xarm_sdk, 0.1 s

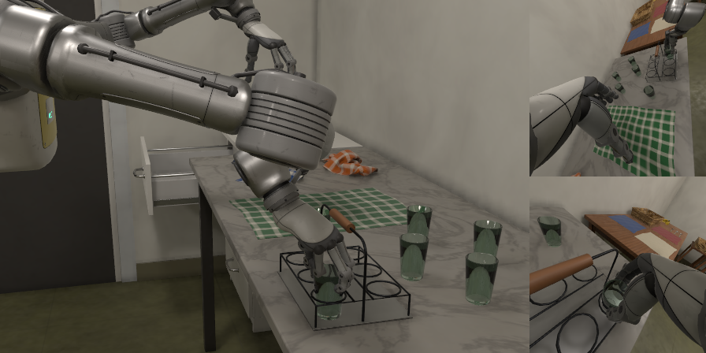R 577 -183 879, 24 9 -97, 37 -93 1, 48, tips 13 18 134, 25 82 136, 7 82 136, -11 46 60. L 620 374 1163, 0 0 -100, -63 78 0, 104, tips 9 10 133, 25 -112 135, 6 -113 135, -11 -113 131. Base. Camera 216 -1063 1319, 26 93 -26, 96 -27 0
right.set_servo_cartesian([577.1, -183.3, 878.7, 179.6, -14.8, 22.0])
right.set_gripper_position(394)
right.move_thumb(13.2, 17.8, 134.1)
right.move_index(25.3, 82.1, 135.6)
right.move_middle(6.7, 82.1, 135.5)
right.move_ring(-11.4, 46.4, 60.3)
left.set_servo_cartesian([620.4, 374.1, 1162.8, -180.0, 0.0, -140.9])
left.set_gripper_position(850)
left.move_thumb(8.8, 9.9, 133.1)
left.move_index(24.9, -112.4, 134.9)
left.move_middle(6.5, -112.6, 135.3)
left.move_ring(-11.4, -113.2, 131.3)
base.move(0.0, 0.0, 0.0)

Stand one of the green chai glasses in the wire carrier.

right.set_servo_cartesian([576.7, -183.1, 878.7, 179.5, -14.8, 22.0])
right.set_gripper_position(366)
right.move_thumb(13.2, 18.3, 134.1)
right.move_index(25.4, 82.1, 135.6)
right.move_ring(-11.0, 45.8, 60.4)
left.set_servo_cartesian([620.2, 374.3, 1163.0, -180.0, 0.0, -140.9])
left.move_middle(6.4, -112.6, 135.3)
base.move(0.0, 0.1, 0.0)
